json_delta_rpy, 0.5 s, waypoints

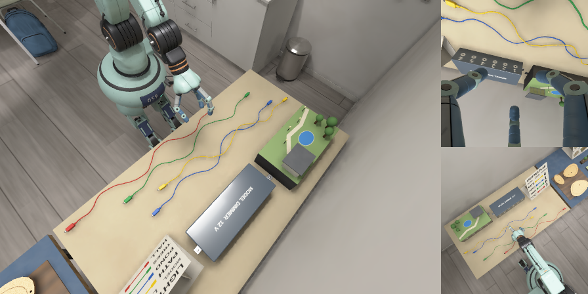R 429 -32 270, 55 -4 -84, 27 95 13, 81, tips 0 -55 147, 40 23 147, -40 23 147. Base. Camera 760 -341 880, -26 37 -89, 74 67 6

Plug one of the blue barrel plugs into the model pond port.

{"arm": {"position": {"x": 21.5, "y": 68.4, "z": -35.3}, "rotation": {"roll": 17.1, "pitch": -6.6, "yaw": -13.6}, "grip": 0.28, "thumb": {"thumb_x": 0.0, "thumb_y": 20.0, "thumb_z": 0.0}, "index": {"index_x": -19.8, "index_y": -11.3, "index_z": 0.1}, "middle": {"middle_x": 19.8, "middle_y": -11.3, "middle_z": 0.1}}, "base": {"forward": 0.0, "left": -0.1, "turn_left": 0.0}}
